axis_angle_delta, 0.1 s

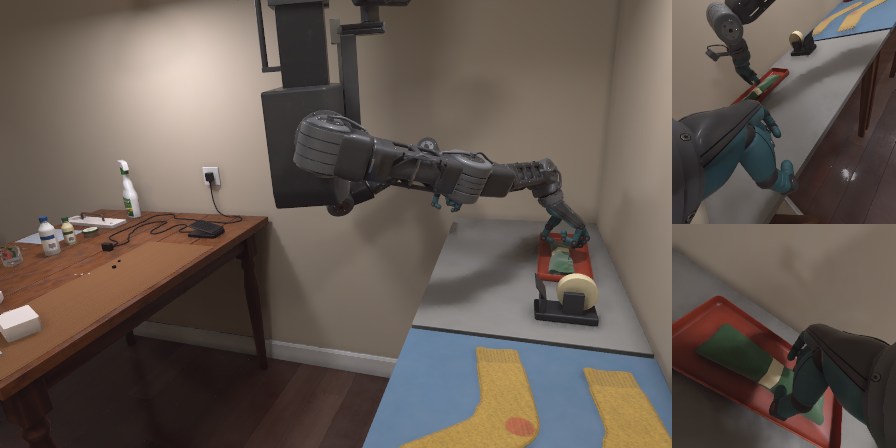R 667 51 41, -17 6 -98, 91 -37 -18, 28, tips 16 17 107, 16 78 108, 6 43 74, -10 40 66. L 395 298 88, -10 -8 -99, -65 76 0, 25, tips 16 -19 107, 16 -75 107, 7 -44 74, -10 -40 67. Base. Camera 96 -1162 561, -4 95 -32, 100 2 -8

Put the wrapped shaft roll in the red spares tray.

right position: -2.4 0.3 2.9; rotation: -0.48 -0.79 0.38 2.2; gripper: 2.8; index: 0.0 0.0 0.0; middle: 0.0 0.0 0.0; ring: 0.0 0.0 -0.1
left position: 0.0 0.0 0.0; gripper: 2.6; thumb: 0.0 0.0 0.1; index: 0.0 0.0 0.0; middle: 0.0 0.0 0.0; ring: 0.0 0.0 -0.1
base: 0.0 0.0 0.0
